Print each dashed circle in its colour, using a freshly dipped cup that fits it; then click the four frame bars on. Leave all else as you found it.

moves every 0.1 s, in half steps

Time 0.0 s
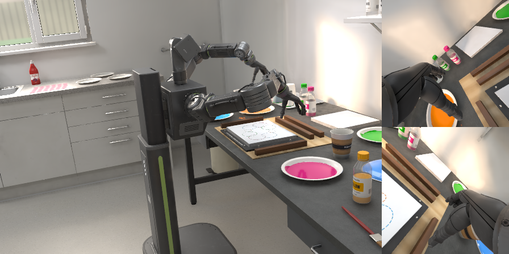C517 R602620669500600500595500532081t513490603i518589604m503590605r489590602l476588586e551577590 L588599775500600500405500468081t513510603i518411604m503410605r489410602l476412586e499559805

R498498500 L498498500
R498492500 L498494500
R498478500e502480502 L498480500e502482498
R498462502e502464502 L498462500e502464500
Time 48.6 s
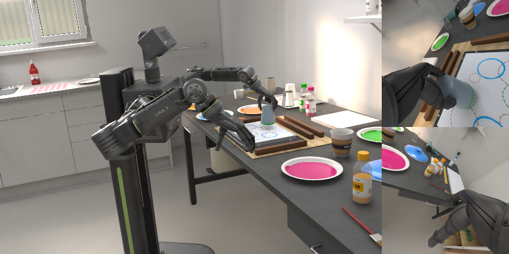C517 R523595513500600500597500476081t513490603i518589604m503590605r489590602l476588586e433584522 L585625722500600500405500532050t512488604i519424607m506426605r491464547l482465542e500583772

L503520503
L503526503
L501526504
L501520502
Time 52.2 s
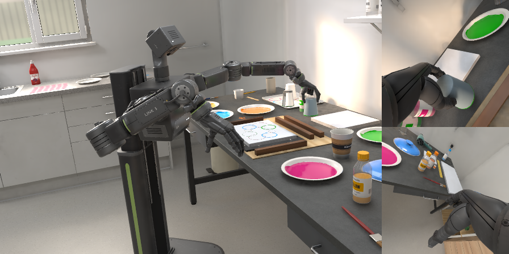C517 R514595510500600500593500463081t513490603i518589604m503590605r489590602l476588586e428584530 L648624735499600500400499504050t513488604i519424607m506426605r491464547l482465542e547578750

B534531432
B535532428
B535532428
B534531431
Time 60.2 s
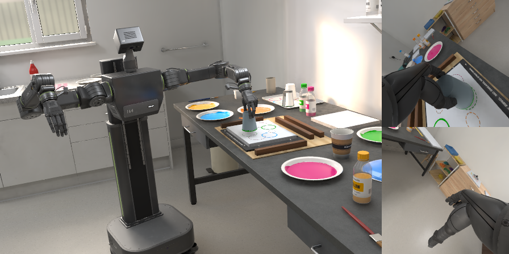C517 R368595603500600500552500414081t513490603i518589604m503590605r489590602l476588586e311584672 L559625703499600501472499596050t513488605i520424607m506426605r491464547l482465542e537583798

L503528504
L501526503
L501522503
L499518502t501484497i499502500
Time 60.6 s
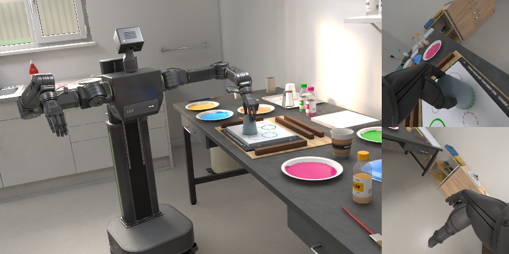C517 R368595602500600500552500414081t513490603i518589604m503590605r489590602l476588586e311584672 L559630703498600500472500596050t513488605i520424607m506426605r491464547l482465542e537584798

L499514502
L498510504
hold
L499502502
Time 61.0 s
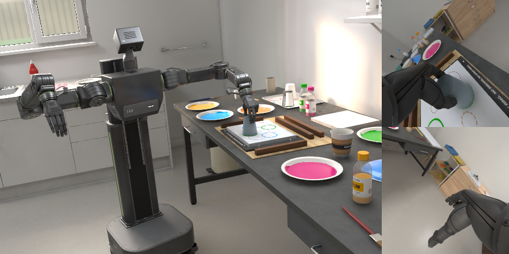C517 R368595603500600500552500414081t513490603i518589604m503590605r489590602l476588586e311584672 L559631703499600500472500596050t514488604i519424607m506426605r491464547l482465542e537584798

L499498502
L499490502
L500478504500498500500
L504468511500494500500
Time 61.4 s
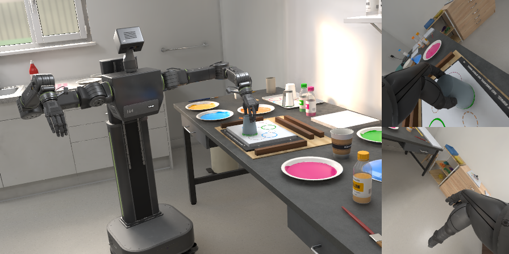C517 R368595602500600500552500414081t513490603i518589604m503590605r489590602l476588586e311584672 L559629703498600500472500596050t514488604i519424607m506426605r491464547l482465542e537584798

L514466531500488500500
L526468552500482500500
L540480579500476500500
L549490598500474500500
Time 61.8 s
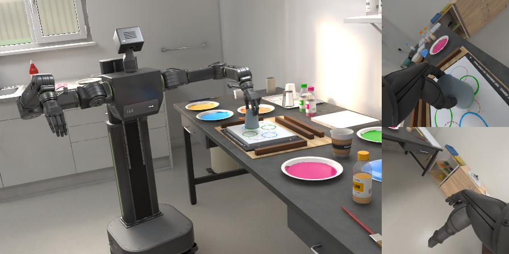C517 R368595602500600500552500414081t513490603i518589604m503590605r489590602l476588586e311584672 L565624713498600499461500592050t514488604i519424607m506426605r491464547l482465542e534585804

L554498610500472500500
L557498613500472500500t499485497
L557500613502472501500e462526553
L557498613502472501500e462528548
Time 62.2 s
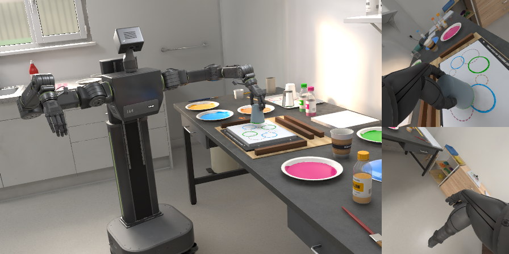C517 R368595603500600500552500414081t513490603i518589604m503590605r489590602l476588586e311584672 L575624732498600499446500584050t513488604i519424607m506426605r491464547l482465542e527589816

L557500613500472500500e462528544
L557500613500472500500
L556500615500472500500
L557498613503472499500
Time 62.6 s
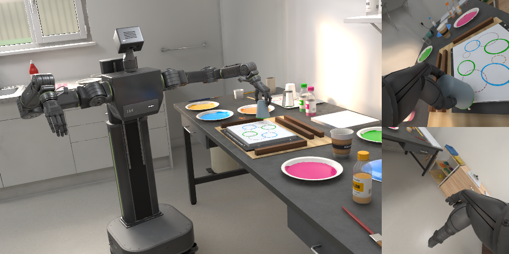C517 R368595603500600500552500414081t513490603i518589604m503590605r489590602l476588586e311584672 L585624752498600498432500573050t513488604i519424607m506426605r491464547l482465542e521593823

L553498607503472499500
L548498596503474499500e485512513
L538498575501480498500e489508510
L526498552500488500500e493506506
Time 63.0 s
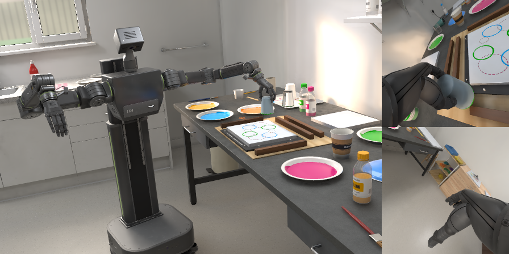C517 R368595603500600500552500414081t513490603i518589604m503590605r489590602l476588586e311584672 L593624768498600499422500563050t513488604i519424607m506426605r491464547l482465542e517595826

L512500530500494500500
hold
L500498504501498498500
hold
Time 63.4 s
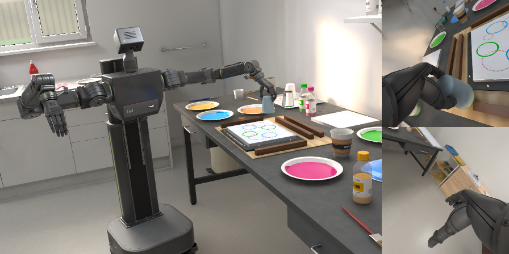C517 R368595603500600500552500414081t513490603i518589604m503590605r489590602l476588586e311584672 L595624771498600499421500561050t513488604i519424607m506426605r491464547l482465542e517595826

hold
hold
B498506504
B494516511
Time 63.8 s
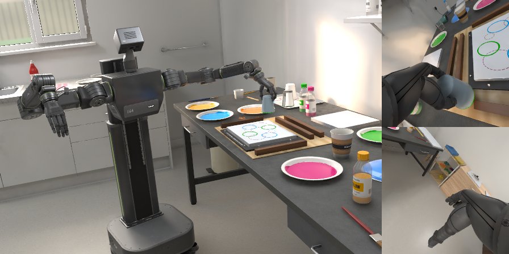C517 R370595603500600501552500415081t513490603i518589604m503590605r489590602l476588586e312584673 L595624773499600499420500561050t513488604i519424607m506426605r491464547l482465542e517595827

B490527518
B485537524
B482546530
B479553535
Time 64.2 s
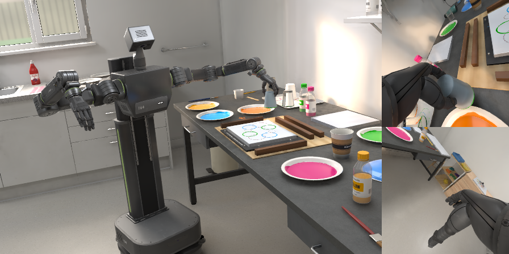C517 R394595616500600500559500419081t513490603i518589604m503590605r489590602l476588586e328584679 L605624803499600499416500554050t513488604i519424607m506426605r491464547l482465542e522595848

B477557538
B476559540
B476559540
B476558539
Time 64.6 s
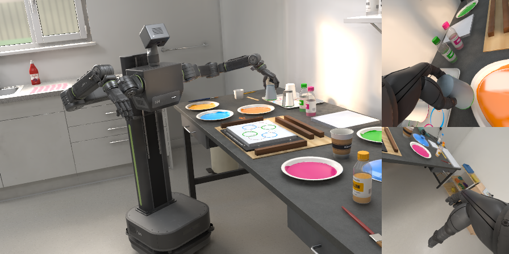C517 R427595638500600500568500427081t513490603i518589604m503590605r489590602l476588586e354584692 L614624849499600498410500544050t513488604i519424607m506426605r491464547l482465542e526595883

B478554536
B481547532
B484539526
B488530520
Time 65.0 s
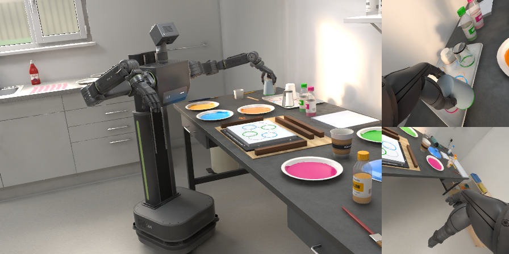C517 R451594657500600500575500433081t513490603i518589604m503590605r489590602l476588586e374584705 L618625884499600498406500535050t513488604i519424607m506426605r491464547l482465542e527595912

B493520513
Lt498485498i501501500 B497508506
hold
hold
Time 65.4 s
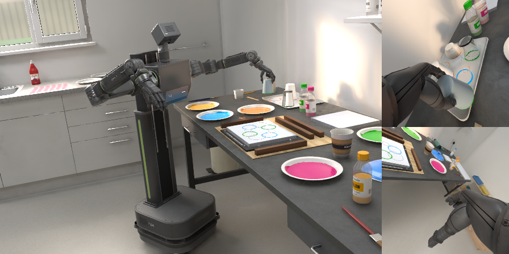C517 R454595660500600500576500435081t513490603i518589604m503590605r489590602l476588586e379584709 L617624890499600498406500534050t512488604i520424607m506426605r491464547l482465542e526595919

hold
Lt501484498
hold
hold
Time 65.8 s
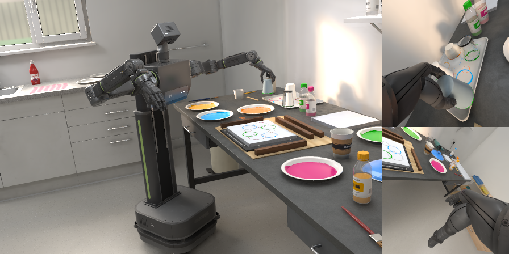C517 R455595660500600500576500435081t513490603i518589604m503590605r489590602l476588586e379584709 L618624890499600498406500534050t512488604i520424607m506426605r491464547l482465542e526595919

hold
hold
L507498493
L518498484
